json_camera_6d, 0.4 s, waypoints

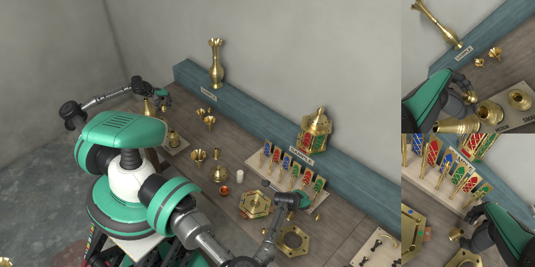R 369 297 1255, 7 68 73, 75 -51 42, 38, tips 15 20 124, 24 73 125, 6 74 125, -10 40 66, -21 39 60. L -180 -128 1547, 5 68 73, -71 54 -45, 28, tips 15 -22 124, 24 -64 125, 7 -65 125, -10 -43 56, -22 -41 51. Base. Camera 1208, -7 -68 -73
{"right": {"position": [0.369, 0.297, 1.255], "rotation": [-0.659, -0.516, 0.547, 0.749, -0.515, 0.418], "gripper": 0.038, "thumb": [0.015, 0.020, 0.124], "index": [0.024, 0.073, 0.125], "middle": [0.006, 0.074, 0.125], "ring": [-0.010, 0.040, 0.066], "little": [-0.021, 0.039, 0.060]}, "left": {"position": [-0.180, -0.128, 1.547], "rotation": [0.700, 0.495, -0.515, -0.712, 0.537, -0.453], "gripper": 0.028, "thumb": [0.015, -0.022, 0.124], "index": [0.024, -0.064, 0.125], "middle": [0.007, -0.065, 0.125], "ring": [-0.010, -0.043, 0.056], "little": [-0.022, -0.041, 0.051]}, "base": [0.000, 0.000, 0.000]}

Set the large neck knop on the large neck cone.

{"right": {"position": [0.369, 0.297, 1.255], "rotation": [-0.659, -0.516, 0.547, 0.749, -0.514, 0.418], "gripper": 0.039, "thumb": [0.015, 0.020, 0.124], "index": [0.024, 0.073, 0.125], "middle": [0.006, 0.073, 0.125], "ring": [-0.010, 0.040, 0.066], "little": [-0.021, 0.039, 0.060]}, "left": {"position": [-0.259, -0.189, 1.557], "rotation": [0.871, 0.332, -0.362, -0.489, 0.648, -0.584], "gripper": 0.013, "thumb": [0.016, -0.034, 0.122], "index": [0.023, -0.058, 0.124], "middle": [0.006, -0.060, 0.123], "ring": [-0.010, -0.042, 0.056], "little": [-0.021, -0.041, 0.051]}, "base": [0.000, 0.000, 0.000]}
